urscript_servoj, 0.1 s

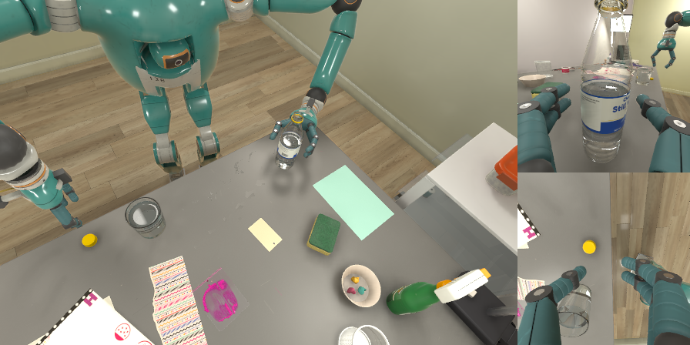R joints 111 74 -83 92 99 -84 -155, 559 -279 106, 0 -1 -100, -96 -29 1, 50, tips 0 -34 146, 12 33 147, -12 34 147. L joints 73 98 -101 114 -110 -56 -89, 484 294 92, 72 -70 1, -70 -72 1, 95, tips 0 56 145, 12 -56 146, -12 -56 146. Torso joints 382. Camera 910 -1 690, -49 24 -84, 31 95 9
servoj([1.9399, 1.2881, -1.4461, 1.6013, 1.7271, -1.4590, -2.7043]) # right
rq_move(153) # right
set_thumb([0.000, -0.034, 0.146]) # right
set_index([0.012, 0.033, 0.147]) # right
set_middle([-0.012, 0.034, 0.147]) # right
servoj([1.2827, 1.7178, -1.7660, 1.9820, -1.9284, -0.9728, -1.5467]) # left
rq_move(63) # left
set_thumb([0.000, 0.056, 0.145]) # left
set_index([0.012, -0.056, 0.146]) # left
set_middle([-0.012, -0.056, 0.146]) # left
set_torso([0.382])

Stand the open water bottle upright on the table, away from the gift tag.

rq_move(61) # left
set_thumb([0.000, 0.058, 0.145]) # left
set_index([0.012, -0.056, 0.147]) # left
set_middle([-0.012, -0.056, 0.147]) # left
